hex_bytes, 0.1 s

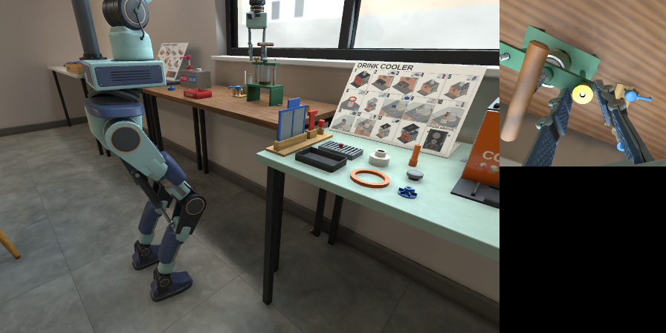R 34 38 1365, 0 100 1, -99 0 11, 38. Base. Camera 1036, 0 42 91, 100 0 0

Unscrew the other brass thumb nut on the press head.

801803807803802A9CB91800800800
